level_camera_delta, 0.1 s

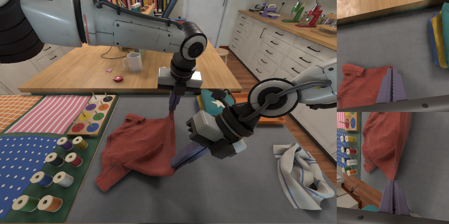R 22 344 140, -59 80 -10, 81 59 -2, 3. L 15 342 363, -13 97 20, 99 12 2, 2. Base. Head 0 46. Camera 1257, 0 72 70, 100 0 0

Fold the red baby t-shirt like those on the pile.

R520520500501501501499 L519520500502500500498 B500500500 E500501
